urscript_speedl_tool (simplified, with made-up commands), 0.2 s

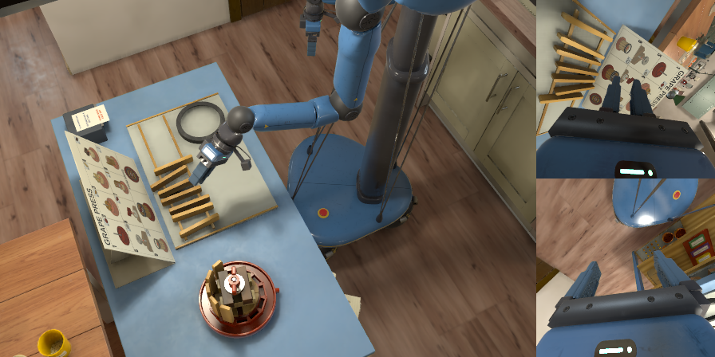R 131 1446 1423, 0 100 0, -7 0 -100, 94. L -226 1342 794, -59 69 -41, -40 -70 -59, 21. Base. Camera 2355, -2 86 51, 100 2 0

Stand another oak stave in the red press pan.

right: speedl(in_tool([0.000, 0.000, 0.000, 0.00, 0.00, 0.00]), a=5)
right: rq_move(0)
left: speedl(in_tool([-0.181, -0.178, 0.038, -0.11, -0.14, 1.43]), a=5)
left: rq_move(198)
set_base([0.000, 0.000, 0.00])
